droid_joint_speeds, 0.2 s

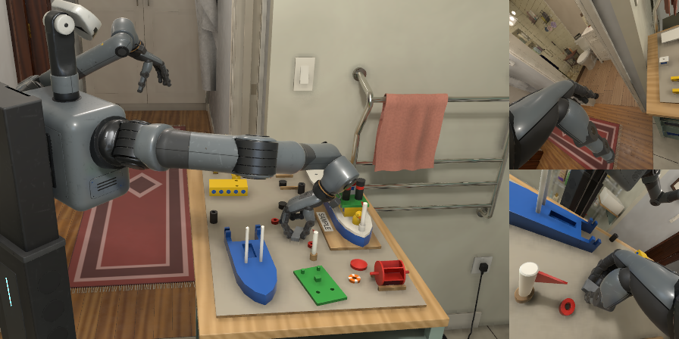R joints 56 90 -72 86 134 -85 -115, 448 -443 895, 0 0 -100, -43 90 0, 19, tips 17 30 123, 25 66 125, 6 65 125, -13 40 60. L joints 39 68 -12 126 64 -96 48, 548 261 1147, 0 0 -100, -100 0 0, 96, tips 17 13 122, 29 -106 123, 6 -107 125, -18 -107 121. Torso joints 652. Base. Camera -669 -1177 1711, 71 57 -42, 64 -77 4

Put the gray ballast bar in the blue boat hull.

[0.04, 0.10, 0.05, 0.10, 0.03, -0.07, 0.05, 0.95, 0.000, 0.000, 0.000, 0.000, 0.000, 0.000, 0.000, 0.000, 0.000, 0.000, 0.003, -0.005, -0.01, 0.00, 0.01, 0.01, 0.00, 0.00, 0.00, 0.00, 0.000, 0.000, 0.000, 0.000, 0.000, 0.000, 0.000, 0.000, 0.000, 0.000, 0.000, 0.000, 0.000, 0.000, 0.000, 0.00]
